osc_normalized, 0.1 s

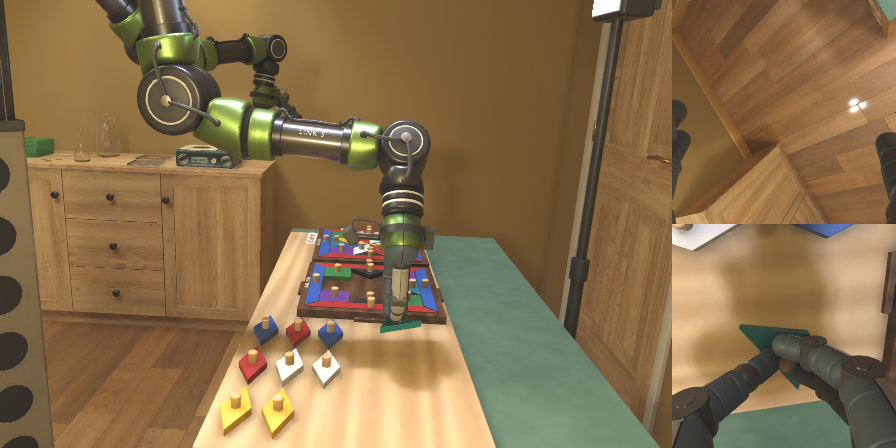R 292 -564 89, 8 6 -100, 74 66 10, 0, tips 0 -11 145, 12 1 145, -12 11 147. L 727 220 256, 48 0 -88, -88 0 -48, 126, tips 0 75 145, 12 -74 147, -12 -74 147. Base. Camera -350 -1049 427, 70 67 -25, 70 -71 4

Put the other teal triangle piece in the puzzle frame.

[0.050, 0.102, -0.002, 0.001, -0.008, -0.217, 1.00, 0.000, 0.000, 0.000, 0.000, 0.000, 0.000, 0.000, 0.000, 0.000, 0.000, 0.000, 0.000, 0.000, 0.000, 0.000, -1.00, 0.000, 0.000, 0.000, 0.000, 0.000, 0.000, 0.000, 0.000, 0.000, 0.000, 0.000, 0.000]
